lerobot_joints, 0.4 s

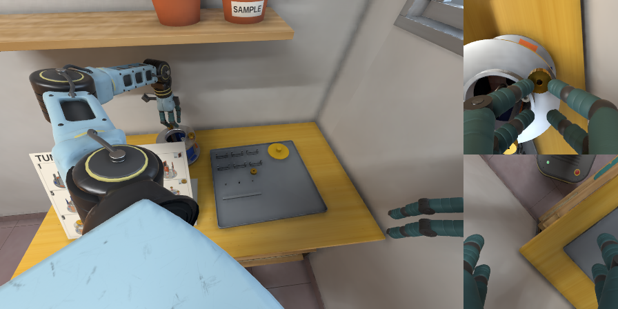R joints -46 147 65 110 -56 80 139, 402 -98 1161, 0 0 -100, -29 96 0, 112, tips 19 -66 131, 19 66 131, -19 66 131, -19 -66 131. L joints 71 97 -90 69 -81 74 15, 307 681 959, 0 0 -100, 72 70 0, 13, tips 19 15 131, 19 -15 132, -19 -14 131, -19 15 131. Torso joints 771. Base. Head 49 50. Camera 103 61 1467, 42 49 -77, 76 -65 0
{"right_j1.pos": -46.3, "right_j2.pos": 146.6, "right_j3.pos": 64.5, "right_j4.pos": 110.4, "right_j5.pos": -56.0, "right_j6.pos": 80.2, "right_j7.pos": 138.6, "right_grip.pos": 100, "right_thumb_x.pos": 18.6, "right_thumb_y.pos": -65.9, "right_thumb_z.pos": 131.1, "right_index_x.pos": 18.6, "right_index_y.pos": 65.7, "right_index_z.pos": 131.2, "right_middle_x.pos": -18.6, "right_middle_y.pos": 65.7, "right_middle_z.pos": 131.2, "right_ring_x.pos": -18.6, "right_ring_y.pos": -65.7, "right_ring_z.pos": 131.2, "left_j1.pos": 71.1, "left_j2.pos": 97.4, "left_j3.pos": -89.5, "left_j4.pos": 69.2, "left_j5.pos": -80.8, "left_j6.pos": 73.7, "left_j7.pos": 14.7, "left_grip.pos": 12, "left_thumb_x.pos": 18.8, "left_thumb_y.pos": 14.6, "left_thumb_z.pos": 131.0, "left_index_x.pos": 18.6, "left_index_y.pos": -14.8, "left_index_z.pos": 131.7, "left_middle_x.pos": -18.6, "left_middle_y.pos": -14.5, "left_middle_z.pos": 131.0, "left_ring_x.pos": -18.6, "left_ring_y.pos": 14.5, "left_ring_z.pos": 130.9, "t1.pos": 770.8, "forward.pos": 0.0, "left.pos": 0.0, "turn_left.pos": 0.0, "pan.pos": 49.4, "tilt.pos": 49.9}

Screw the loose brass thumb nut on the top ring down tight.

{"right_j1.pos": -46.2, "right_j2.pos": 146.5, "right_j3.pos": 64.5, "right_j4.pos": 110.5, "right_j5.pos": -56.0, "right_j6.pos": 80.2, "right_j7.pos": 138.6, "right_grip.pos": 100, "right_thumb_x.pos": 18.6, "right_thumb_y.pos": -65.8, "right_thumb_z.pos": 131.2, "right_index_x.pos": 18.6, "right_index_y.pos": 65.7, "right_index_z.pos": 131.2, "right_middle_x.pos": -18.6, "right_middle_y.pos": 65.7, "right_middle_z.pos": 131.2, "right_ring_x.pos": -18.6, "right_ring_y.pos": -65.7, "right_ring_z.pos": 131.2, "left_j1.pos": 67.9, "left_j2.pos": 93.3, "left_j3.pos": -86.3, "left_j4.pos": 60.6, "left_j5.pos": -79.9, "left_j6.pos": 75.0, "left_j7.pos": 76.7, "left_grip.pos": 12, "left_thumb_x.pos": 18.8, "left_thumb_y.pos": 14.7, "left_thumb_z.pos": 131.0, "left_index_x.pos": 18.6, "left_index_y.pos": -14.0, "left_index_z.pos": 131.0, "left_middle_x.pos": -18.6, "left_middle_y.pos": -14.2, "left_middle_z.pos": 131.2, "left_ring_x.pos": -18.6, "left_ring_y.pos": 14.1, "left_ring_z.pos": 131.0, "t1.pos": 770.8, "forward.pos": 0.0, "left.pos": 0.0, "turn_left.pos": 0.0, "pan.pos": 49.3, "tilt.pos": 49.9}
